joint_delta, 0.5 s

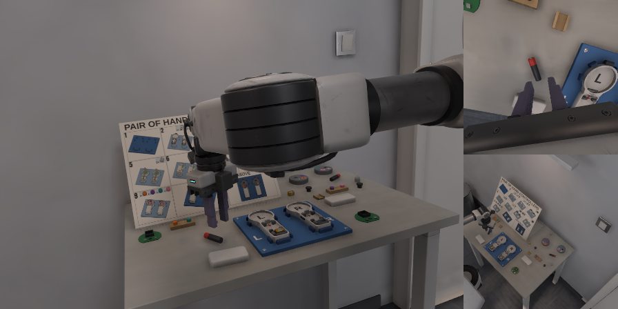R joints -96 89 96 104 91 85 -37, 595 345 56, -1 -1 -100, 48 -88 1, 27. Torso joints 591. Base. Camera -54 492 361, 93 -28 -23, -31 -95 -9

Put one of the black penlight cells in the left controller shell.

R516477514461529489486500 T502 B500500500
